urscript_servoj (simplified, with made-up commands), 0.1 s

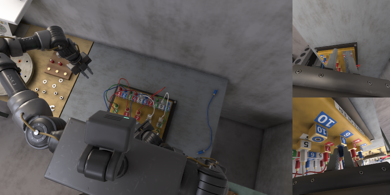R joints 9 20 -84 120 17 -60 10, 249 67 82, 35 60 -72, -86 50 0, 13. L joints 99 61 -124 109 -58 13 21, 413 380 197, -13 -28 -95, 91 -42 0, 21. Torso joints 895. Base. Camera 83 -101 1238, 27 13 -95, 31 -95 -4
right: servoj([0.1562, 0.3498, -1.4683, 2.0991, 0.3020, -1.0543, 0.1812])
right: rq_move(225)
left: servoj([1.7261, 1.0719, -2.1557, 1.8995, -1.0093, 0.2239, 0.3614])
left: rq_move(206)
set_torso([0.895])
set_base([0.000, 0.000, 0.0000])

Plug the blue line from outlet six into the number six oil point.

right: servoj([0.1576, 0.3467, -1.4643, 2.0683, 0.2744, -1.0439, 0.2071])
right: rq_move(255)
left: servoj([1.7261, 1.0705, -2.1560, 1.8939, -1.0097, 0.2279, 0.3580])
set_base([0.000, 0.000, 0.0003])
